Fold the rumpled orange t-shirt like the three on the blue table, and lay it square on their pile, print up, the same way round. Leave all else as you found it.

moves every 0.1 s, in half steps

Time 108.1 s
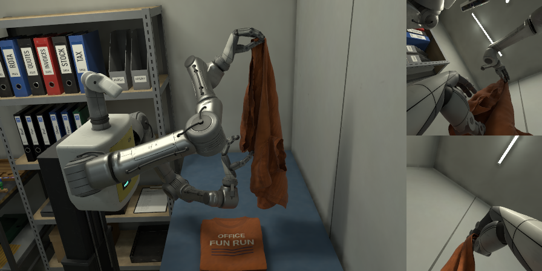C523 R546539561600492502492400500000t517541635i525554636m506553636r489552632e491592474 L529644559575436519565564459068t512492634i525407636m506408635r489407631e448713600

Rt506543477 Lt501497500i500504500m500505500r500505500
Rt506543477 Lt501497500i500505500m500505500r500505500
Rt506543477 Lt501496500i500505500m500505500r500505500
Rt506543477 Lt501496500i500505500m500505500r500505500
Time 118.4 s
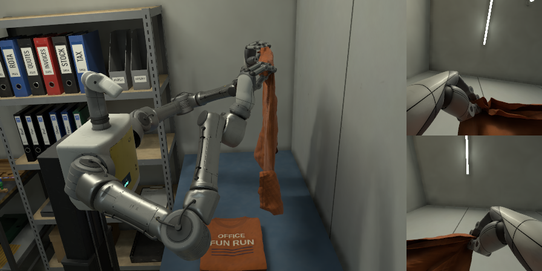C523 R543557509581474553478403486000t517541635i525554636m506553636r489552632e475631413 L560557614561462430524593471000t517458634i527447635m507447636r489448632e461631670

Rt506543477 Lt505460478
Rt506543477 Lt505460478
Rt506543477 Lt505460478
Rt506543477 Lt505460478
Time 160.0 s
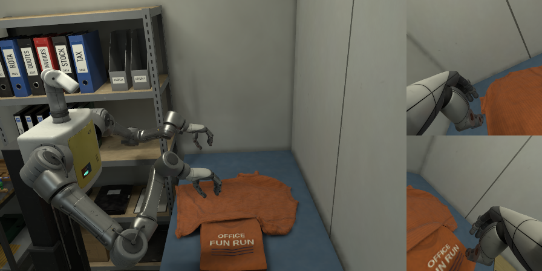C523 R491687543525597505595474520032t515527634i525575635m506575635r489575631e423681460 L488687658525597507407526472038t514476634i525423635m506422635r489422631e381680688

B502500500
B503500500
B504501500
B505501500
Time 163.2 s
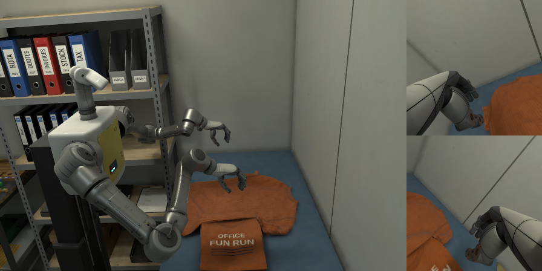C523 R517686548525597506594474521032t515527634i525575635m506575635r489575631e450681464 L512686663525597508408526471038t514476634i525423635m506422635r489422631e405680692

hold
hold
hold
hold
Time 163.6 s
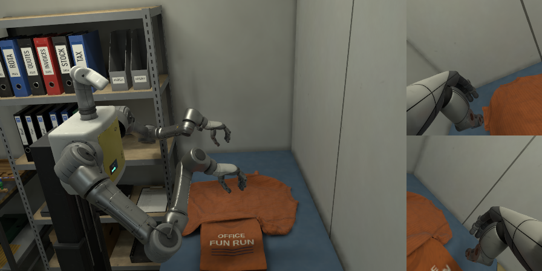C523 R517686548525597506594474521032t515527634i525575635m506575635r489575631e451681464 L512686663525597508408526471038t514476634i525423635m506422635r489422631e405680692

hold
hold
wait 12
Le505514488
Le511546461
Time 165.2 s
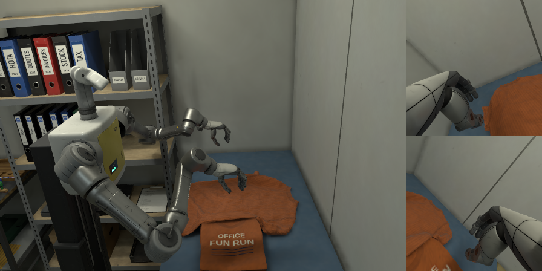C523 R517686548525597506594474521032t515527634i525575635m506575635r489575631e451681464 L512686663525597508408526471038t514476634i525423635m506422635r489422631e405681691

Le519574434
Le526582418
Le530576411
Le534568406
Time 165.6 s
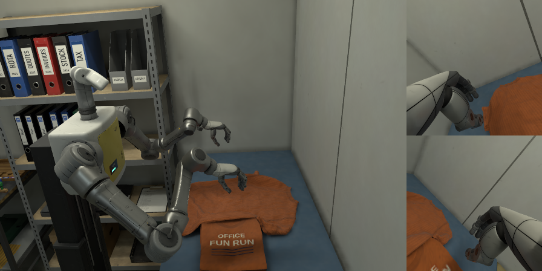C523 R517686548525597506594474521032t515527634i525575635m506575635r489575631e451681464 L512686663525597507408526471038t514476634i525423635m506422635r489422631e409696676

Le536560403
Le540552402
Le545542400
Le544532407
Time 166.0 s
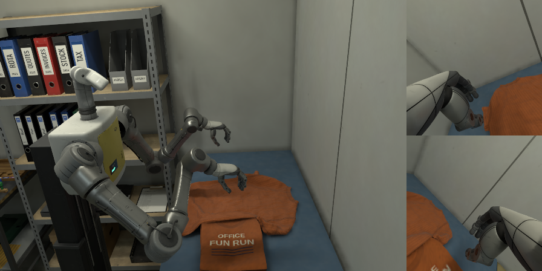C523 R517686548525597506594474521032t515527634i525575635m506575635r489575631e451681464 L512686663525597507408526471038t514476634i525423635m506422635r489422631e416707656

Le530516440
hold
hold
hold
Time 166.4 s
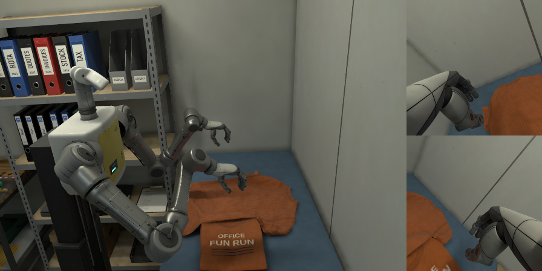C523 R517686548525597506594474521032t515527634i525575635m506575635r489575631e451681464 L512686663525597507408526471038t514476634i525423635m506422635r489422631e419709648

B505500500
B515499500
B529497500
B539496499
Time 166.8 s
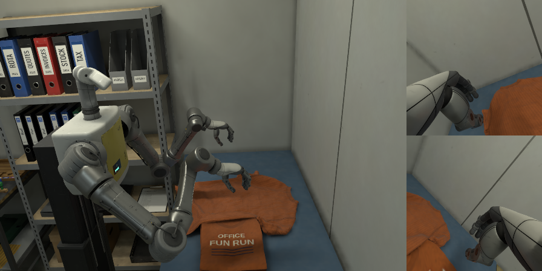C523 R523686547526596506594474521032t515527634i525575635m506575635r489575631e456681463 L519686662525596507408526471038t514476634i525423635m506422635r489422631e425709647

B543496499
B541497499
B533498500
B520499500
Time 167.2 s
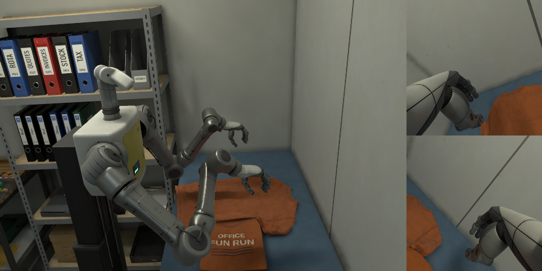C523 R541687543525597506595475521032t515527634i525575635m506575635r489575631e472681460 L536687658524597508408526471038t514476634i525423635m506422635r489422631e441709644

hold
hold
hold
hold
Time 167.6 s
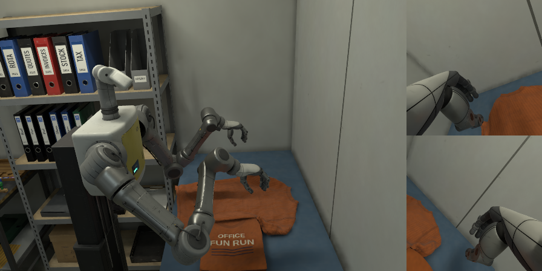C523 R539686543526597506594474521032t515527634i525575635m506575635r489575631e474681460 L534686659525596508408526471038t514476634i525423635m506422635r489422631e443709644

hold
hold
hold
hold
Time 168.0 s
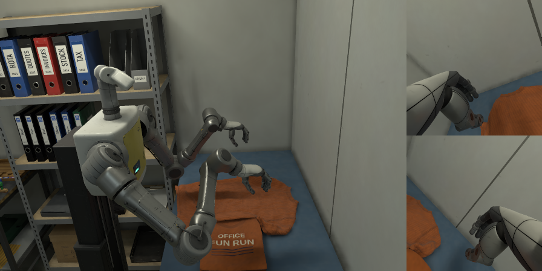C523 R541686543525597506594474521032t515527634i525575635m506575635r489575631e474681460 L536686658525597508408526471038t514476634i525423635m506422635r489422631e443709644

L494496497
R497506497e500506500 L497504497e504506498
R500522497e500520500 L500520497e504520498
R500538497e500536500 L500536497e503536500
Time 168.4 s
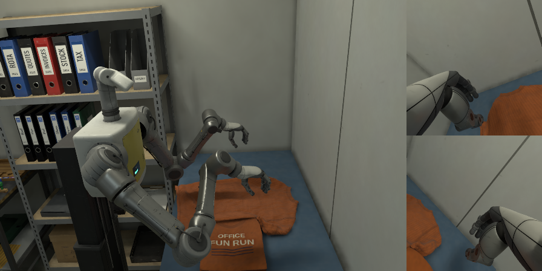C523 R540689543525597506594474521032t515527634i525575635m506575635r489575631e474683460 L536689658525597508408526471038t514476634i525423635m506422635r489422631e443711644

R499548499e497546500 L499548499e499546499
R499550499e497550500 L497550500e497548497
R496548499e497548500 L496548499e499546499
R497546497e500546500 L497544497e501544499
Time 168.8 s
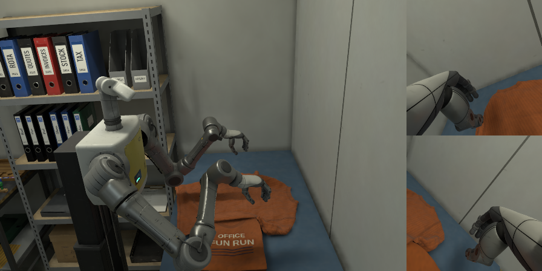C523 R540700543525597506594474521032t515527634i525575635m506575635r489575631e473693460 L536700658525597508408526471038t514476634i525423635m506422635r489422631e442721644

R497542497e500544500 L499542499e503544500
R499542499e500544500 L499540499e504544498
R499542499e501542501 L499540499e504542501
R497536497e503540500 L497534497e507540501
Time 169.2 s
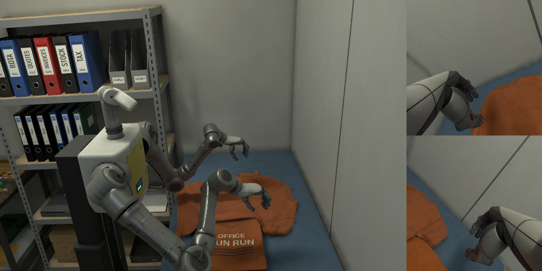C523 R540708543525597506594474521032t515527634i525575635m506575635r489575631e473702460 L536708658525597508408526471038t514476634i525423635m506422635r489422631e442730643

R497524497e507532501 L497524497e513534504
hold
hold
hold
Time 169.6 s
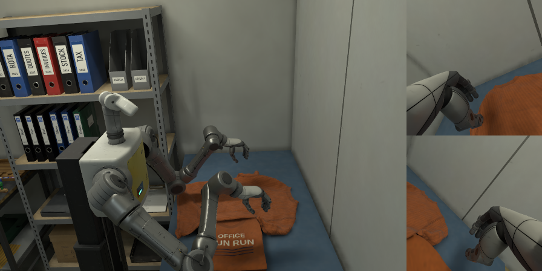C523 R540711543525597506594474521032t515527634i525575635m506575635r489575631e474706460 L536711658525597508408526471038t514476634i525423635m506422635r489422631e443734644

hold
hold
L505508510499494501500i500499500
L513518525497486503500
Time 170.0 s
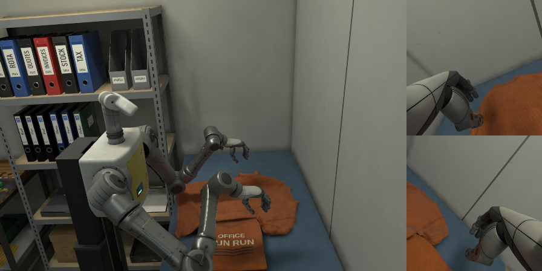C523 R540711543525597506594474521032t515527634i525575635m506575635r489575631e474706460 L536712660524597508408525469038t514476634i525422635m506422635r489422631e443734644

L522530541496476504500
L528538550495470506500
L531542555495468506500
L531542558495466506500
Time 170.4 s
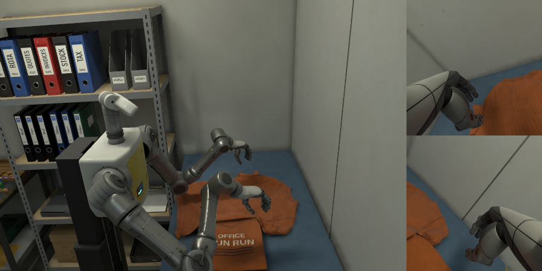C523 R540711543525597506594474521032t515527634i525575635m506575635r489575631e474706460 L542721670518598507416519450038t514476634i525422635m506422635r489422631e447734642

L531544561495466506500
L533542559495466506500
L530542559495466506500
L531542558495466506500
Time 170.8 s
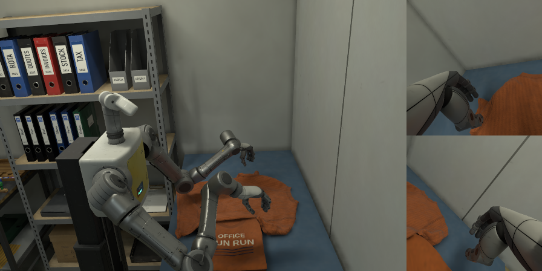C523 R540711543525597506594474521032t515527634i525575635m506575635r489575631e474706460 L549730683511599506429512430038t514476634i525422635m506422635r489422631e454731641

L533542559495466506500
L533542559497466506500
L531542561497466506500
L530542559495466506500
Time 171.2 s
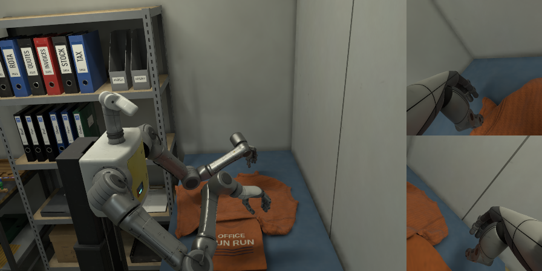C523 R540711543525597506594474521032t515527634i525575635m506575635r489575631e474706460 L556740695505600504448506415038t514476634i525422635m506422635r489422631e463726642

L530542559495466506500
L531540558496466504500
L526532548497472503500
L517520535497480503500
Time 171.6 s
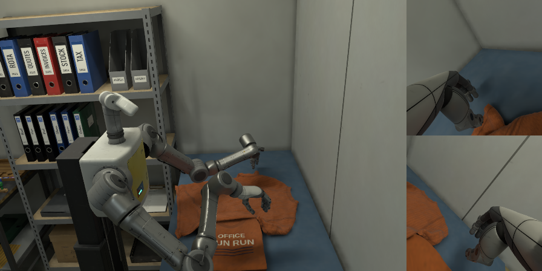C523 R541711543525597506594474521032t515527634i525575635m506575635r489575631e474706460 L562748706500600500467500406038t514476634i525422635m506422635r489422631e474717644

L506510517499488501500
L500500506
hold
hold
